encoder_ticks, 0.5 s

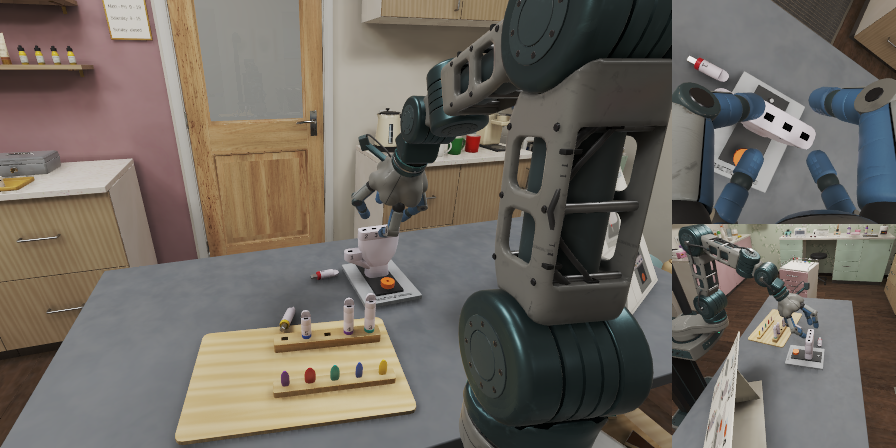R joints -19 28 0 118 -6 26 98, 673 14 1036, 58 0 -81, -17 -98 -13, 60, tips 0 -35 157, 42 0 158, 0 44 158, -41 0 158. Torso joints 579. Base. Camera 35 297 1322, 88 -25 -41, -27 -96 0
1833,2365,2052,3390,1980,2348,3159,60,0,-35,157,42,0,158,0,44,158,-41,0,158,579,0,0,2048

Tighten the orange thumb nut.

1832,2365,2055,3346,1982,2461,3239,35,0,-26,156,25,0,156,0,26,157,-25,0,156,579,0,0,2048
